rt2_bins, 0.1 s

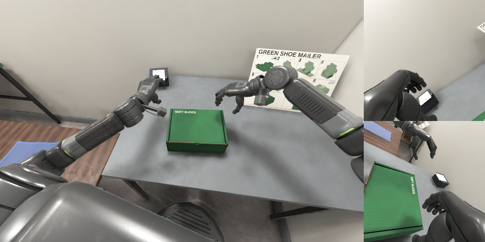R 536 0 172, 2 8 -100, 25 97 8, 60, tips 15 9 124, 21 85 125, 4 84 125, -12 85 121, -27 87 109. L 504 291 195, 65 0 -76, -76 -13 -64, 64, tips 15 -7 124, 21 -87 125, 4 -86 126, -12 -87 122, -28 -89 109. Base. Head 20 51. Camera 73 24 624, 57 22 -79, 35 -94 -1

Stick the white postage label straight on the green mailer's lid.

0 128 129 128 128 128 128 95 128 128 128 128 128 128 128 128 128 128 128 128 128 128 128 128 129 127 128 128 128 83 128 128 128 128 128 128 128 128 128 128 128 128 128 128 128 128 128 128 128 128
